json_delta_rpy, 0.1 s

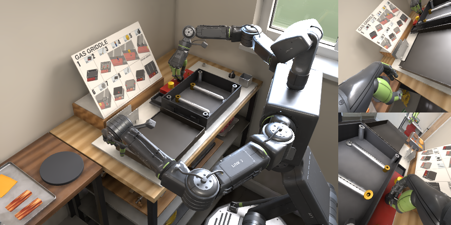R 540 -307 974, -4 -9 -100, 26 96 -10, 6, tips 14 34 124, 23 55 124, 6 55 123, -10 43 56, -22 42 51. L 539 324 1056, 2 0 -100, -66 75 -2, 36, tips 15 -22 124, 24 -72 125, 6 -73 125, -10 -40 66, -22 -39 59. Base. Camera 85 1051 1929, 27 -72 -64, -93 -37 2

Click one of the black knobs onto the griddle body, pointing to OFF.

{"right": {"grip": 0.00}, "left": {"position": {"x": -0.3, "y": -0.3, "z": 0.3}, "grip": 0.38}}
